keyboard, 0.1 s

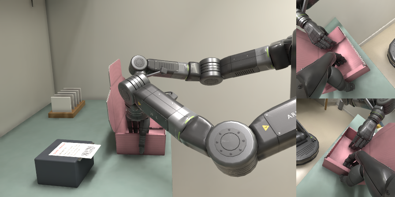R -12 367 962, 11 99 6, -7 7 -100, 29, tips 15 25 124, 21 68 124, 4 69 125, -12 68 122, -28 69 109. L -19 377 777, -2 99 -11, -6 -11 -99, 76, tips 15 -1 125, 21 -92 126, 4 -93 125, -12 -93 122, -28 -94 107. Base. Camera 1200, 0 28 96, 100 1 0

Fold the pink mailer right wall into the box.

R> w1 x18 thumb 1 2 -1 index 0 -1 0 middle 0 -2 -1 ring 0 -1 -1 L> z8
